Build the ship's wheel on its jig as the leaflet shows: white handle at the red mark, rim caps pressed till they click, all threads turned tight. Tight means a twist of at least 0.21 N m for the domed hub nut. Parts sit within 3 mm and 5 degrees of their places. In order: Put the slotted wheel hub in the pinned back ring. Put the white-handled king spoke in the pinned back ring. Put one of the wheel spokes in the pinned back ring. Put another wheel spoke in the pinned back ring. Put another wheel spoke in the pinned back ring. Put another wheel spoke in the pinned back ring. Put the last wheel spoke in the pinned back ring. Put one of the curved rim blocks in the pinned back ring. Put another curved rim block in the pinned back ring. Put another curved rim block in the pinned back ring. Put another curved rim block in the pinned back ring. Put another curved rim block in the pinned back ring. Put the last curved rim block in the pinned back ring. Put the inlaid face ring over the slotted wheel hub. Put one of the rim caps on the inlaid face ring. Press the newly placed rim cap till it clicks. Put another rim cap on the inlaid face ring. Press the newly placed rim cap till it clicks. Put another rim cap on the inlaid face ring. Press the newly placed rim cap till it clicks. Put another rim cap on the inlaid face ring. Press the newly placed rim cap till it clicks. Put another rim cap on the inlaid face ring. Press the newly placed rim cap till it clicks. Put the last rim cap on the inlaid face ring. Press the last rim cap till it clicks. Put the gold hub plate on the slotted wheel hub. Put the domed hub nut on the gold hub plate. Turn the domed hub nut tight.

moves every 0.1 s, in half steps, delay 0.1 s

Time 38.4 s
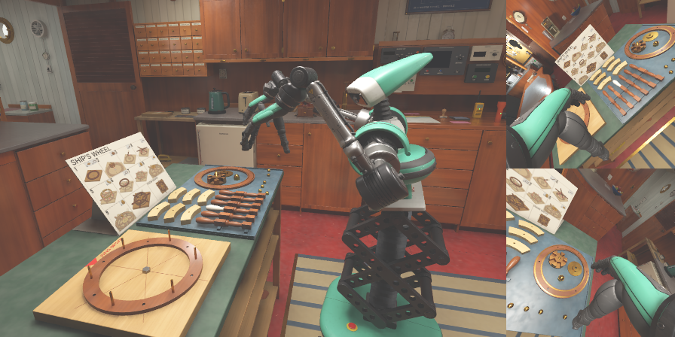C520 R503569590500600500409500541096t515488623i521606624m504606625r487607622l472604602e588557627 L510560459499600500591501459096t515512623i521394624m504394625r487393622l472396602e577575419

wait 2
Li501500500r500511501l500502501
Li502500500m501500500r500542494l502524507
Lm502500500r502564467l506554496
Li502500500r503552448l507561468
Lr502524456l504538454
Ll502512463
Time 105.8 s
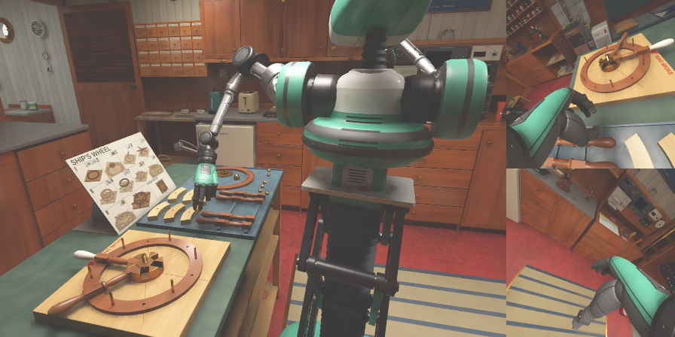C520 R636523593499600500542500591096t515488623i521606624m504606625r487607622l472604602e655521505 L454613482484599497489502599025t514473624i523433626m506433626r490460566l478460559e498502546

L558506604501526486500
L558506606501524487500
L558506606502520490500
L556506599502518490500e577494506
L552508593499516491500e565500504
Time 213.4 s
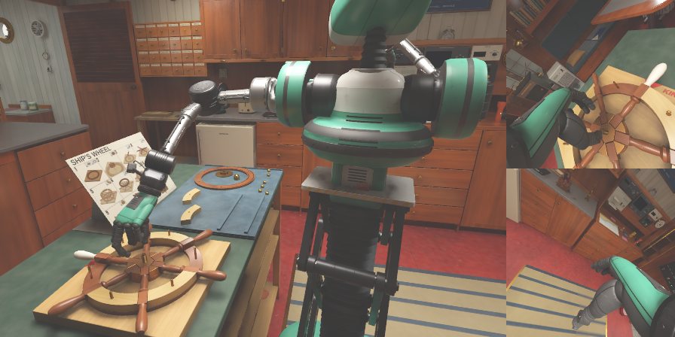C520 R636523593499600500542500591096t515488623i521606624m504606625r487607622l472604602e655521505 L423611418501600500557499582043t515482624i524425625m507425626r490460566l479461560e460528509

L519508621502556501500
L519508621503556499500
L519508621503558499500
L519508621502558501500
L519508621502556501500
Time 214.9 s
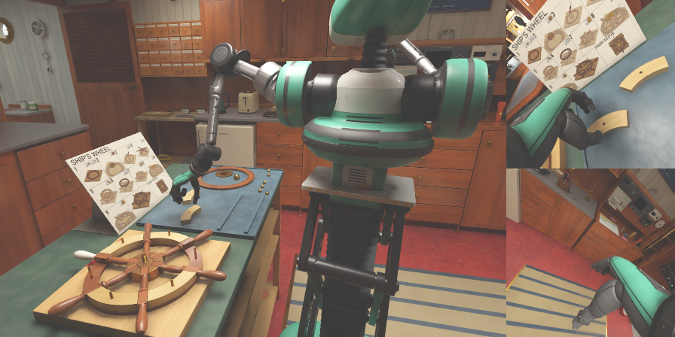C520 R636523593499600500542500591096t515488623i521606624m504606625r487607622l472604602e655521505 L438622502500600500597500478043t515482624i524425625m507424626r490460566l479461560e477502529

hold
hold
hold
hold
hold
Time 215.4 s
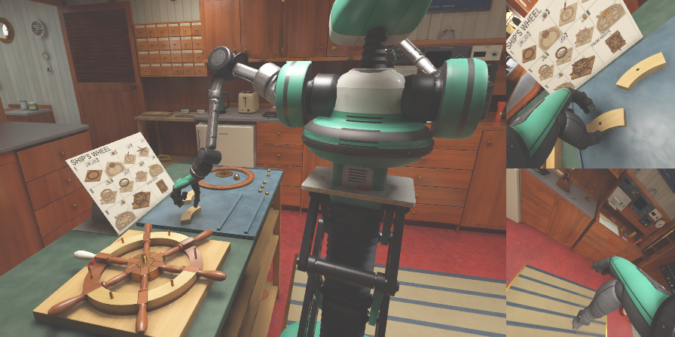C520 R636523593499600500542500591096t515488623i521606624m504606625r487607622l472604602e655521505 L438624503500600501597501476043t515482624i524425625m507424626r490460566l479461560e476503529

hold
L501508498
L501518498
L500528500
L500532500
L500530500
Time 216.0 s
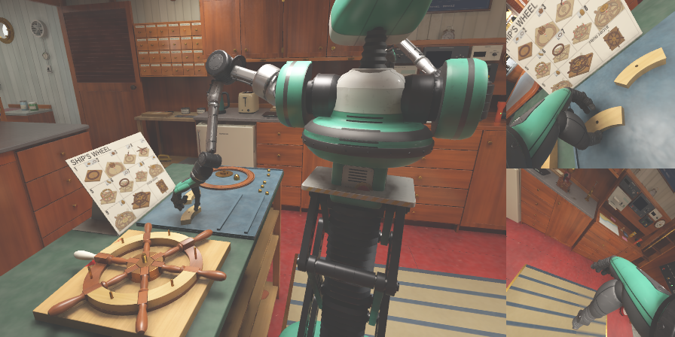C520 R636523593499600500542500591096t515488623i521606624m504606625r487607622l472604602e655521505 L438629503500600501597501476043t515482624i524425625m507424626r490460566l479461560e474506528

L500524500
L501516498
L500510500
hold
hold
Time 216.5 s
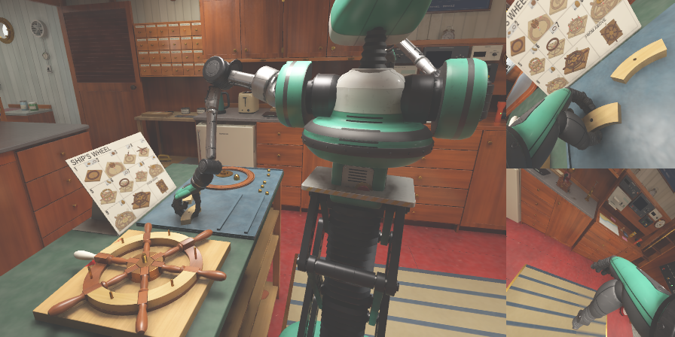C520 R636523593499600500542500591096t515488623i521606624m504606625r487607622l472604602e655521505 L438634503500600501597501476043t515482624i524425625m507424626r490460566l479461560e471511526

hold
Lt500495500i500505500m500506500
hold
Lt500495500i500505500m500506500
Lt500496500i500505500m500506500
Lt500501500i500505500m500503500
Lt500501500i500502500m500500499
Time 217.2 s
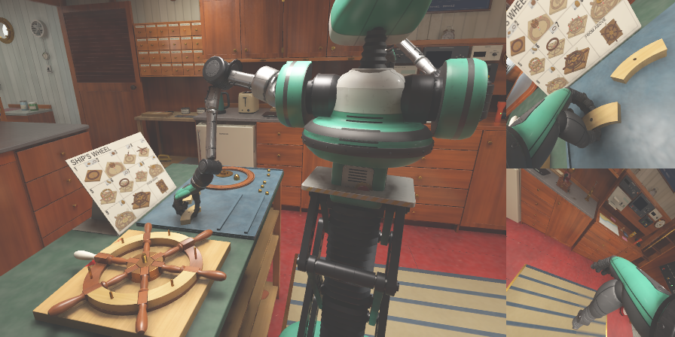C520 R636523593499600500542500591096t515488623i521606624m504606625r487607622l472604602e655521505 L438634503500600501597501476033t515478625i524430625m507431626r490460566l479461560e471511526

Lt500492498i499502499m500503498l500500499
Lt501483497i499504499m499506498r500500497l501500497
Lt502478495i499507498m499510497
Lt502481495i499508498r500500497l501499497
Li499510497m500511496r500500497l501500497
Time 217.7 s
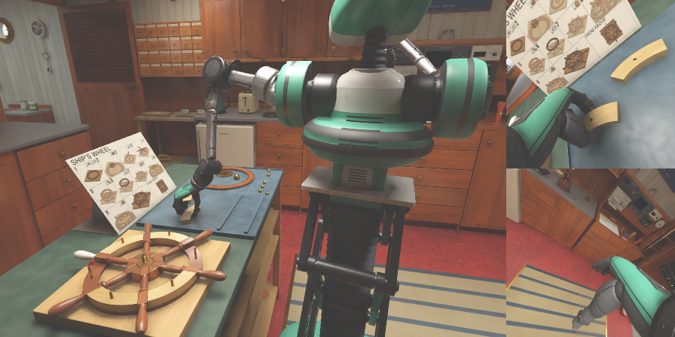C520 R636523593499600500542500591096t515488623i521606624m504606625r487607622l472604602e655521505 L438634503500600501597501476030t515476624i524431625m506432625r490460564l479461557e471511526

Lt501482495r500500497
Lr500500497l500500498
hold
Lt501481495i499508498m499510497r500499497l500500498
hold
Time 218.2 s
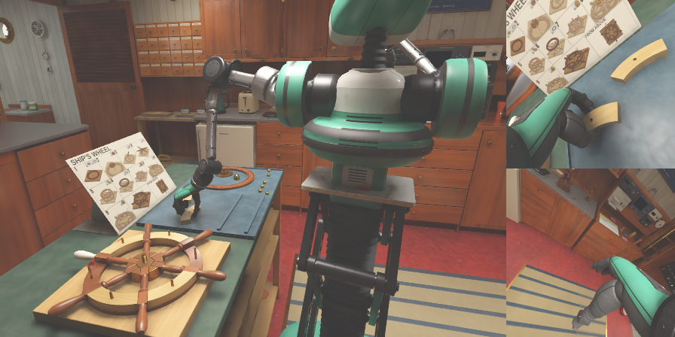C520 R636523593499600500542500591096t515488623i521606624m504606625r487607622l472604602e655521505 L438634503500600501597501476029t515477624i524432625m507432625r491460560l479461554e471511526

Ll500499498
L501484498
L501458498r499499499
L498432495e529448513
L493414484500496500500r499499499l500499499
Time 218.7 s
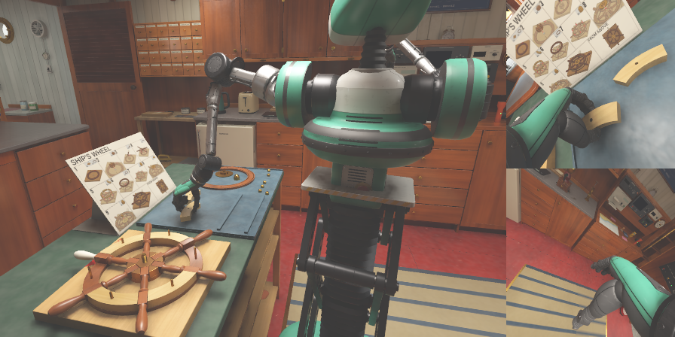C520 R636523593499600500542500591096t515488623i521606624m504606625r487607622l472604602e655521505 L438628502500600501597501476029t515477624i524432625m506432625r490459557l479460552e473508527

L482418459501492498500
L465440424501488498500
L453466400500486500500r500498499l500499500
L448484390500484500500
L446490389500482500500e457544466
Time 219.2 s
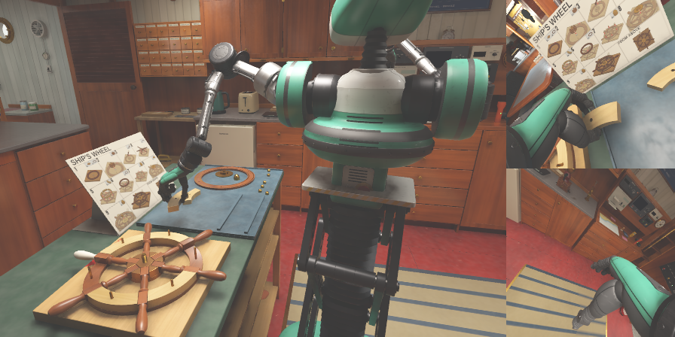C520 R637523593499600500542500591096t515488623i521606624m504606625r487607622l472604602e655521505 L430612485500600501599500486029t515477624i524432625m506432625r490458556l478458551e476501528

L446492389500480500500
L448492390500478500500
L449490388497478501500
L449490388497478501500
L448490390499478502500
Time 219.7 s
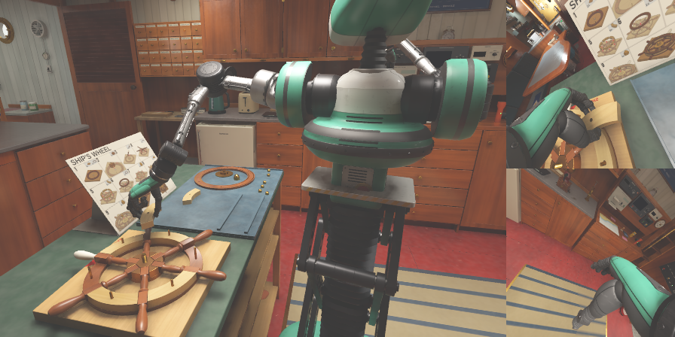C520 R636523593499600500542500591096t515488623i521606624m504606625r487607622l472604602e655521505 L415610455501600501600499505029t515477624i524432625m506432625r490457556l478458551e465515518

L448492390499480502500
L448492390499482502500
L450492391499482502500
L452492396499484502500
L455494405499488502500
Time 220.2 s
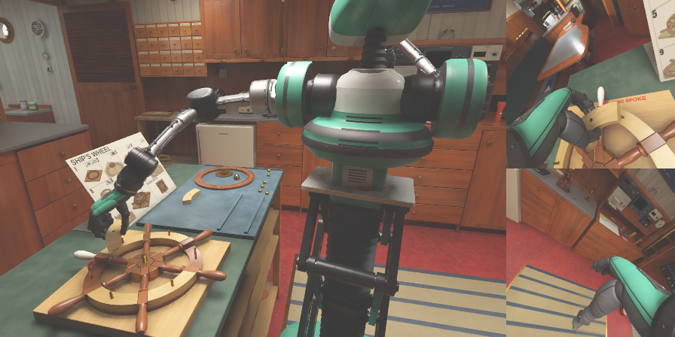C520 R636523593499600500542500591096t515488623i521606624m504606625r487607622l472604602e655521505 L402609426501600501598499522029t515477624i524432625m506432625r490457556l478458551e459535502

L462500416499492502500
L471514437499494502500t500481495
L480530462
L489530483
hold
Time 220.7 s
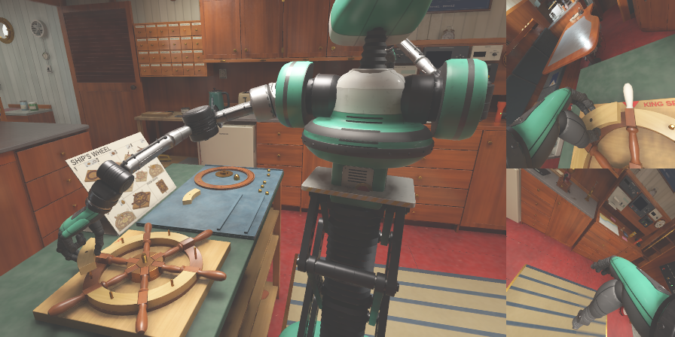C520 R636523593499600500542500591096t515488623i521606624m504606625r487607622l472604602e655521505 L394613409501600501596498527029t515477624i524432625m506432625r490457556l478458551e458546483

hold
L499500502499500502500
L500500500
hold
hold
hold
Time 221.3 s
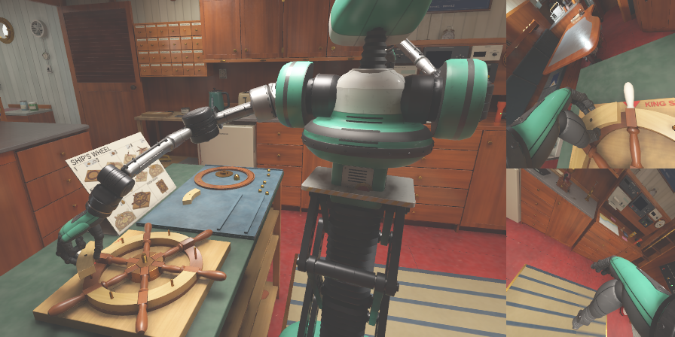C520 R636523593499600500542500591096t515488623i521606624m504606625r487607622l472604602e655521505 L394614409500600501596500527029t514477624i524432625m506432625r490457556l478458551e459547482

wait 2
L502502501497498501500
L501506503496498500500
L501510503496498500500
L499510502
L500512500
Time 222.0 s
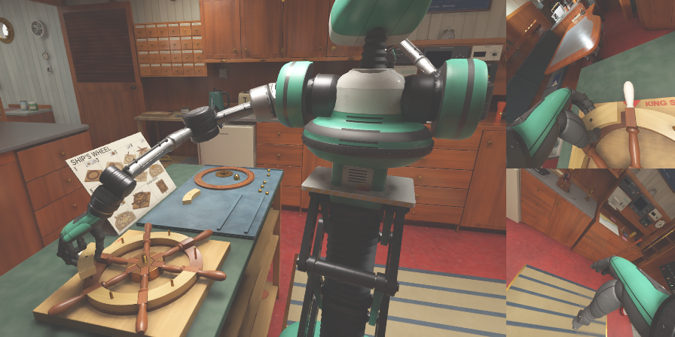C520 R636523593499600500542500591096t515488623i521606624m504606625r487607622l472604602e655521505 L394615409500600498596501529029t514477624i524432625m506432625r490457556l478458551e459547483

L500512500
L498514499
L498516499
L498516499m500511495
L498514499
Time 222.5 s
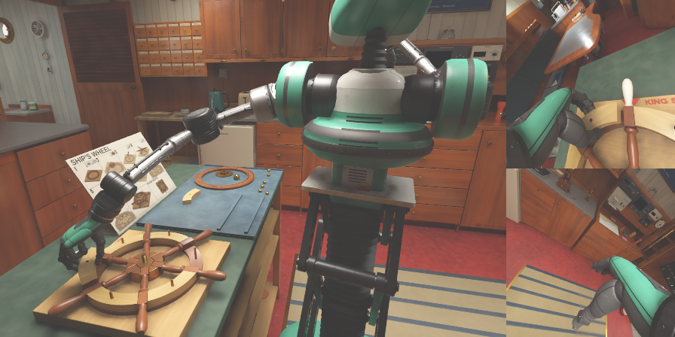C520 R636523593499600500542500591096t515488623i521606624m504606625r487607622l472604602e655521505 L394619409500600498596501529029t514477624i524432625m506432625r490457556l478458551e459549483

L498514499
L498514499
L498510499
hold
L500500500
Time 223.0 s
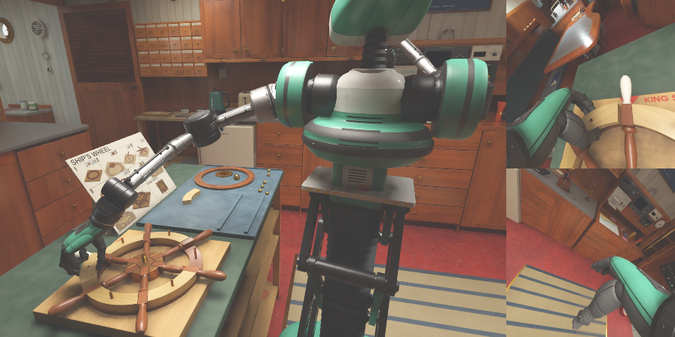C520 R636523593499600500542500591096t515488623i521606624m504606625r487607622l472604602e655521505 L393622409500600498596501529029t514477624i524433625m506433624r490457556l478458551e460550481

hold
hold
hold
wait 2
L500508500
L500514500
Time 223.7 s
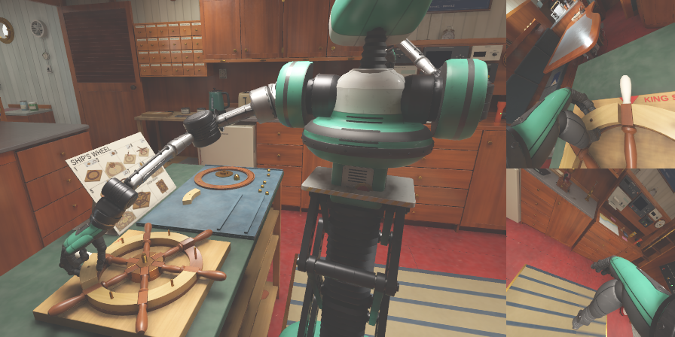C520 R636523593499600500542500591096t515488623i521606624m504606625r487607622l472604602e655521505 L393623409500600498596501529029t514477624i524433625m506433624r490457556l478458551e460550481

L502516501
L502512501
L502510501
L502506501
Lt502480495m500510497
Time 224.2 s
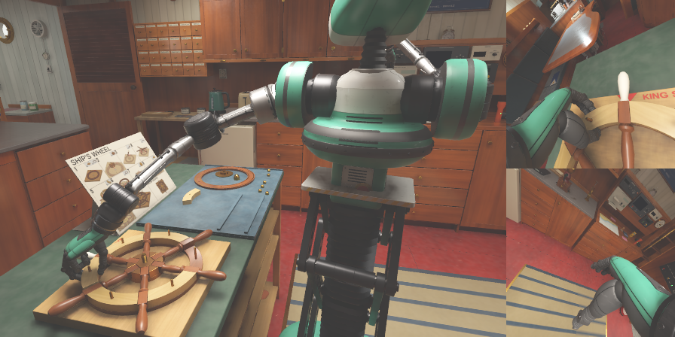C520 R636523593499600500542500591096t515488623i521606624m504606625r487607622l472604602e655521505 L394626409500600498596501529029t514477624i524433625m506433625r490457556l478458551e460551481

hold
hold
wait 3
Lt501490498i499504499m499505498
Lt500501500i500501500m500501500
Li500499500m500499500
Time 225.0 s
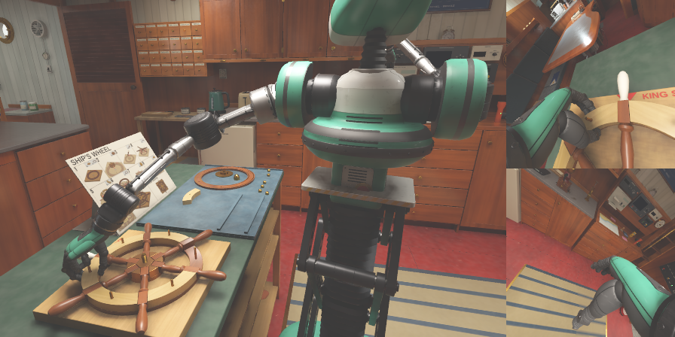C520 R636523593499600500542500591096t515488623i521606624m504606625r487607622l472604602e655521505 L394626409500600498596501529030t514477624i524433625m507432625r490457556l478458551e460551481

Lt500501500i500498500m500498500
Lt500501500i500498500m500498500
Lt500502500i500497500m500497500
Lt500504500i500495500m500494500r500502504l501502502
Li500495500m500495500r500501504l500501503
Lt501501500r500502507l501502505
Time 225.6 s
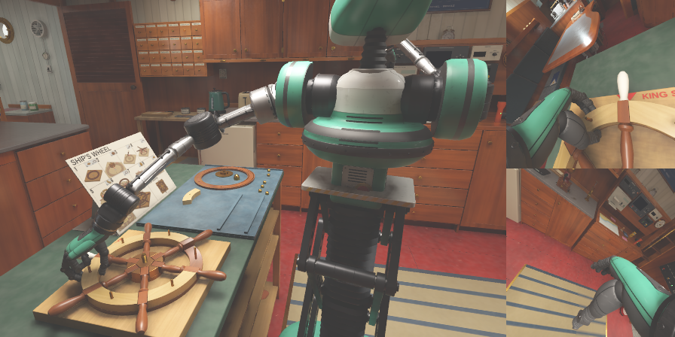C520 R636523593499600500542500591096t515488623i521606624m504606625r487607622l472604602e655521505 L394626409500600498596501529038t514481624i524428625m507428625r490457556l478458551e460551481

Ll500501504
Lr500500504
Lr500500502l500500502
Lr500500502
Ll501500502
Lr500500502
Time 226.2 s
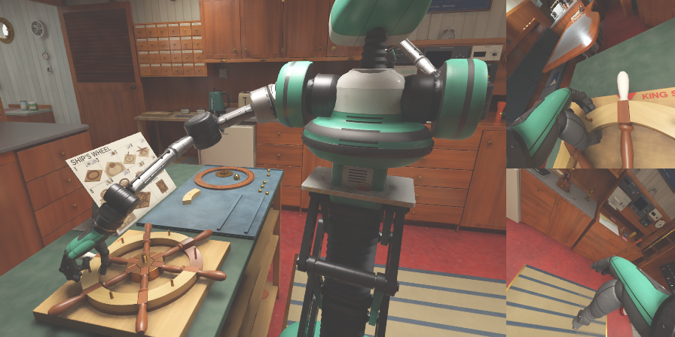C520 R636523593499600500542500591096t515488623i521606624m504606625r487607622l472604602e655521505 L394626409500600498596501529042t515482624i524425625m507424625r490459565l478460558e460551481

L500484500r500501501
L500454500l500500501
L505430515500502500500
L512422541500504500500
L519438572500506500500
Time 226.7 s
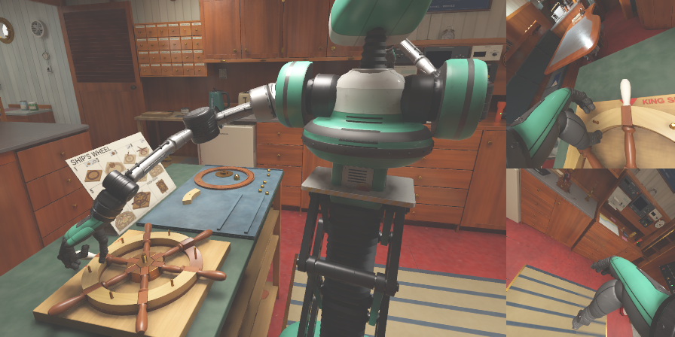C520 R636523593499600500542500591096t515488623i521606624m504606625r487607622l472604602e655521505 L394616412499600498596501528042t515482624i524425625m507424625r490460566l478461559e459548484

L527468603501510498500
L533494620501512498500
L533504624501512498500
L535508625501514498500
L535508625503516499500
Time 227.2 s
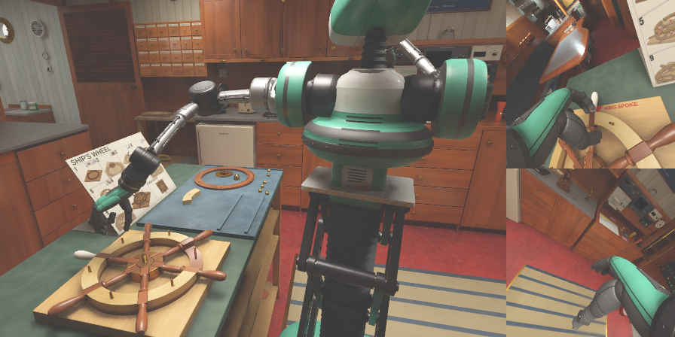C520 R636523593499600500542500591096t515488623i521606624m504606625r487607622l472604602e655521505 L402610440499600498598502519042t515482624i524425625m507424625r490460566l478461560e460530507

L535508625503516499500
L535508625501516498500
L535508625501518498500
L535508625501518498500
L533508624501516496500
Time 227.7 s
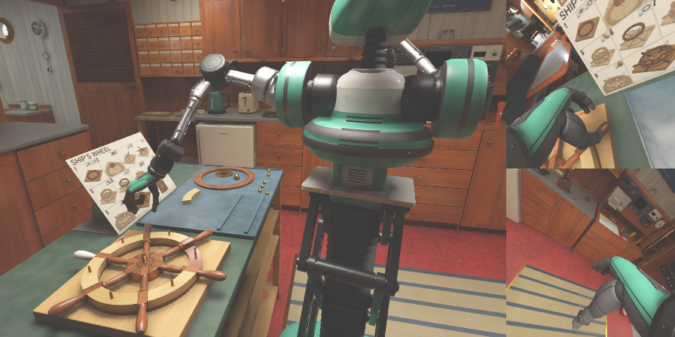C520 R636523593499600500542500591096t515488623i521606624m504606625r487607622l472604602e655521505 L411612473499600499600501504042t515482624i524425625m507424625r490460566l478461560e468510521

L533508624503516497500e537452525
L534506623503518499500e538458523
L536506623503516499500e540466529
L534506623501516498500e543476532
L534506623500514500500e543482532
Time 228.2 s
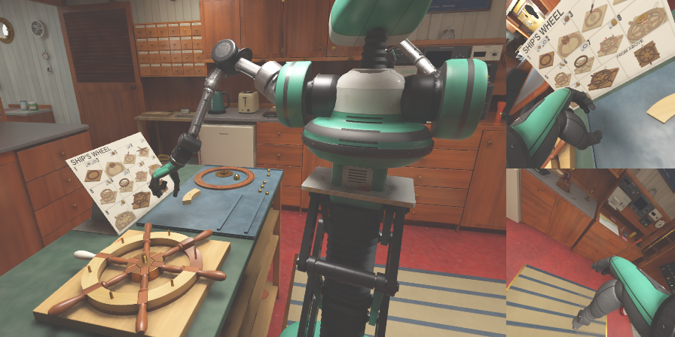C520 R636523593499600500542500591096t515488623i521606624m504606625r487607622l472604602e655521505 L421614506500600500599500489042t515482624i524425625m507424625r490460566l478461560e479498529

L532508622502512501500e545490534
L532504617503512499500
L529512603501510498500
L524522589502508501500
L517532562502506501500
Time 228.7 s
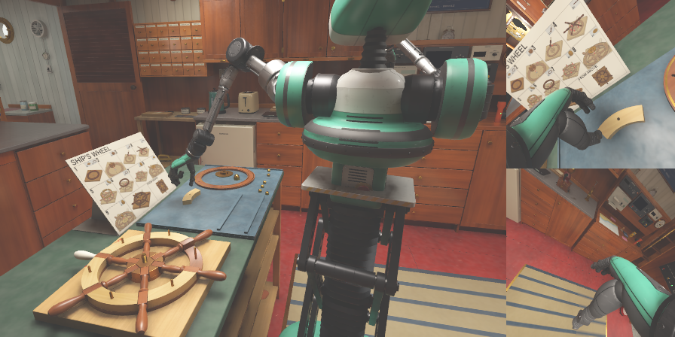C520 R636523593499600500542500591096t515488623i521606624m504606625r487607622l472604602e655521505 L429617536500600500598500478042t515482624i524425625m507424625r490460566l478461560e491496539

L509542533
L502536511
L499518502
hold
hold
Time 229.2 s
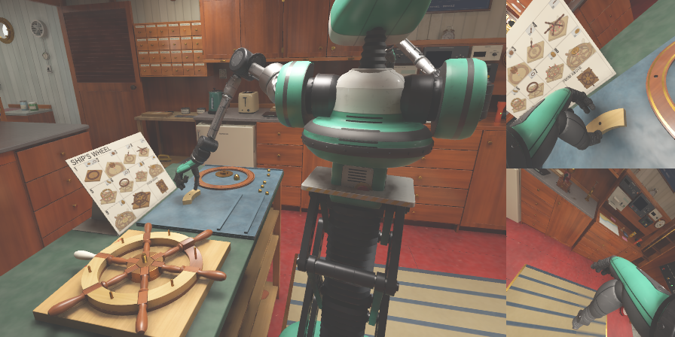C520 R636523593499600500542500591096t515488623i521606624m504606625r487607622l472604602e655521505 L431624543500600500597500476042t515482624i524425625m507424625r490460566l478461560e493504544

hold
hold
hold
hold
L500508500
L500518500500502500500
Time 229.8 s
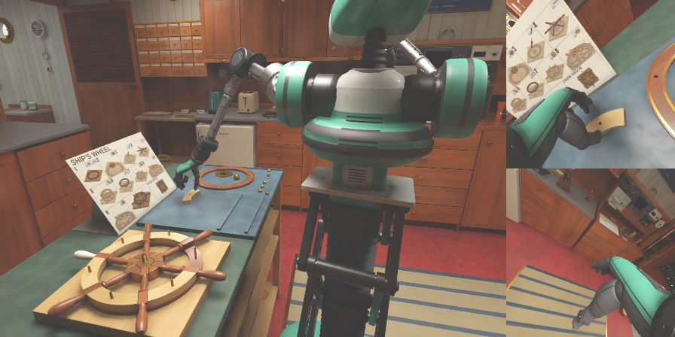C520 R636523593499600500542500591096t515488623i521606624m504606625r487607622l472604602e655521505 L431624543500600501597500477042t515482624i524425625m507424625r490460566l478461560e493504544

L499528497e486522499
L501532498
L500530500
L500524500
L500516500
